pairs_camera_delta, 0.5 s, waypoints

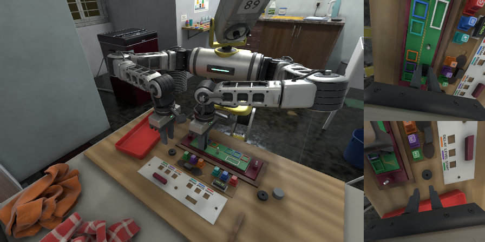R -52 64 653, 3 80 60, -60 49 -63, 24. L 77 85 647, 3 81 58, -60 48 -64, 14. Base. Camera 508, -3 -80 -60

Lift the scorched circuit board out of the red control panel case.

R: position x=+0 y=+0 z=+0 rotation rx=-0.1 ry=+0.1 rz=-0.1 | L: position x=+0 y=-2 z=-1 rotation rx=+0.6 ry=+0.3 rz=+0.0 grip=-6 | base forward=+0 left=+0 turn_left=+0.0
